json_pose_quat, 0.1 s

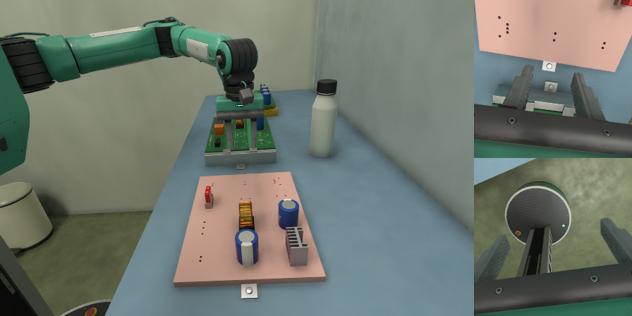R 381 -198 284, 0 0 -100, 0 -100 0, 110. L 617 270 107, 0 0 -100, -99 -17 0, 46. Base. Camera 730 -316 380, -19 86 -47, 98 18 -7
{"right": {"position": [0.381, -0.198, 0.284], "rotation": [0.000, 1.000, 0.000, -0.001], "gripper": 0.110}, "left": {"position": [0.617, 0.270, 0.107], "rotation": [0.000, 0.764, -0.645, -0.001], "gripper": 0.046}, "base": [0.000, 0.000, 0.000]}

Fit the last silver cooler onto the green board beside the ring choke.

{"left": {"position": [0.642, 0.222, 0.106], "rotation": [0.000, 0.764, -0.645, 0.001]}}
